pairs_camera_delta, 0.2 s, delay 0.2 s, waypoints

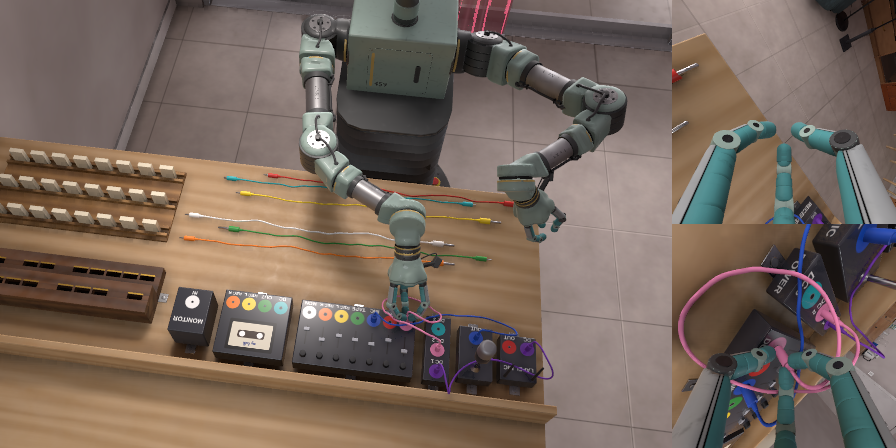R 167 216 1533, 2 95 31, 5 31 -95, 13, tips 0 -19 146, 9 9 142, -8 8 142. L 519 12 1603, 51 48 71, 85 -17 -50, 21, tips 0 18 146, 17 -9 147, -16 -9 147. Base. Camera 1511, 1 -50 -87

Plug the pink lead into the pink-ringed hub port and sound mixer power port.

R: position x=+0 y=+13 z=+18 rotation rx=+2.0 ry=-0.2 rz=+0.3 grip=-13 thumb thumb_x=+0 thumb_y=+0 thumb_z=+0 index index_x=-18 index_y=-10 index_z=-11 middle middle_x=+18 middle_y=-11 middle_z=-11 | L: position x=-1 y=+2 z=+0 rotation rx=-0.1 ry=-0.3 rz=-0.2 grip=+1 index index_x=+1 index_y=+0 index_z=+0 middle middle_x=-1 middle_y=+0 middle_z=+0 | base forward=+0 left=+1 turn_left=+0.0
